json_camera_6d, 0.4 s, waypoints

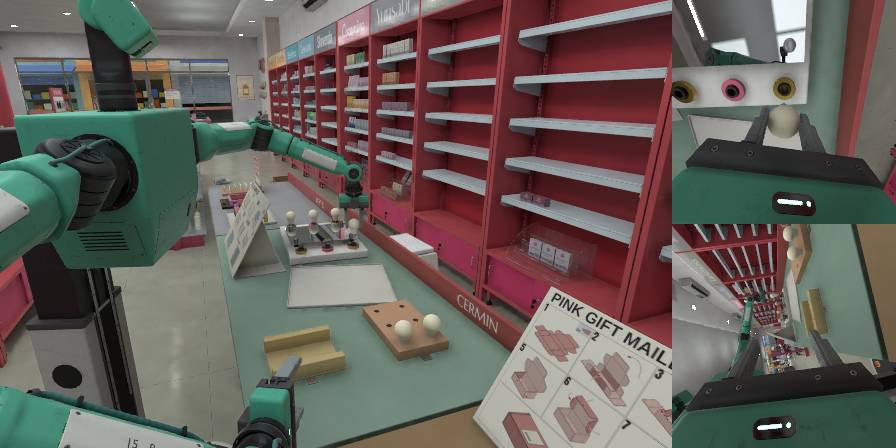R -65 256 631, 18 -15 97, 3 99 14, 74. L 70 4 1570, 2 95 30, 100 -2 0, 43. Base. Camera 618, -2 -95 -30
{"right": {"position": [-0.065, 0.256, 0.631], "rotation": [0.983, -0.001, -0.186, 0.028, 0.989, 0.143], "gripper": 0.074}, "left": {"position": [0.070, 0.004, 1.570], "rotation": [-0.009, -0.301, 0.954, 1.000, -0.022, 0.003], "gripper": 0.043}, "base": [0.000, 0.000, 0.000]}

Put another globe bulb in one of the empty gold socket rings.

{"right": {"position": [-0.064, 0.256, 0.631], "rotation": [0.983, -0.003, -0.186, 0.030, 0.989, 0.146], "gripper": 0.074}, "left": {"position": [0.066, 0.015, 1.590], "rotation": [-0.032, -0.300, 0.953, 0.999, -0.028, 0.025], "gripper": 0.038}, "base": [0.000, 0.000, 0.001]}
